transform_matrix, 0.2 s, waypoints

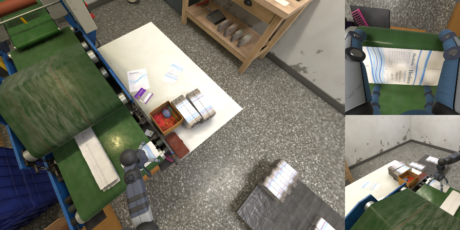R 215 200 824, 0 1 -100, -36 93 1, 150, tips 0 -98 140, 98 0 139, 0 98 139, -98 -1 139. Base. Camera 252 22 1637, 33 14 -93, 39 -92 0
matrix: -0.933 -0.359 0.002 0.215 -0.359 0.933 0.011 0.200 -0.005 0.009 -1.000 0.824; gripper: 0.150; thumb: 0.000 -0.098 0.140; index: 0.098 0.000 0.139; middle: 0.000 0.098 0.139; ring: -0.098 -0.001 0.139
base: 0.000 0.000 0.000

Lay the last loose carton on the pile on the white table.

matrix: -0.883 -0.470 -0.004 0.216 -0.470 0.883 -0.001 0.200 0.004 0.001 -1.000 0.823; thumb: 0.000 -0.098 0.139; middle: 0.001 0.097 0.140; ring: -0.097 0.000 0.141
